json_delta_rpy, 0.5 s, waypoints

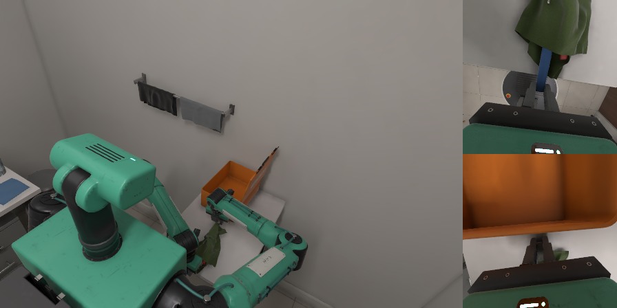R 607 -7 17, 25 1 -97, 7 -100 0, 13. L 322 -32 23, 7 0 -100, 1 -100 0, 17. Base. Camera -135 -372 1063, 72 34 -61, 49 -86 10

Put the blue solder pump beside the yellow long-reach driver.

{"right": {"position": {"x": 0.2, "y": 0.1, "z": 0.1}, "rotation": {"roll": 0.0, "pitch": 0.0, "yaw": 0.1}, "grip": 0.08}, "left": {"position": {"x": -13.3, "y": -0.1, "z": -0.1}, "rotation": {"roll": 0.0, "pitch": 0.1, "yaw": 0.0}, "grip": 0.10}, "base": {"forward": 0.0, "left": -0.2, "turn_left": 0.0}}
